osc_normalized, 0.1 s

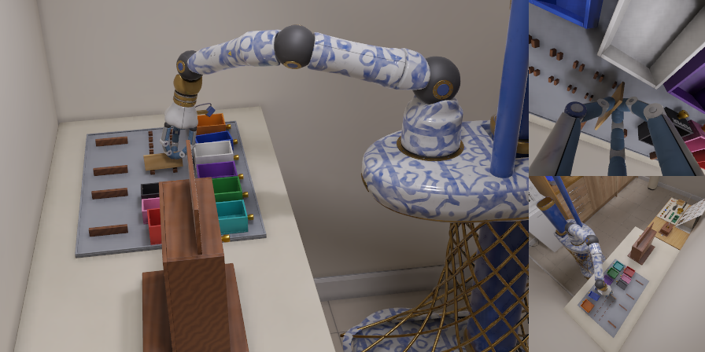R 678 -219 865, 25 1 -97, -3 100 0, 0, tips 0 -11 146, 6 4 144, -5 4 145. Base. Camera 634 1663 1871, -9 -86 -50, -99 12 -3

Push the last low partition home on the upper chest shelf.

[-0.033, 0.068, 0.079, 0.000, 0.000, 0.000, 0.76, 0.000, 0.000, 0.000, 0.000, 0.000, 0.000, 0.000, 0.000, 0.000, 0.000, 0.000, 0.000]
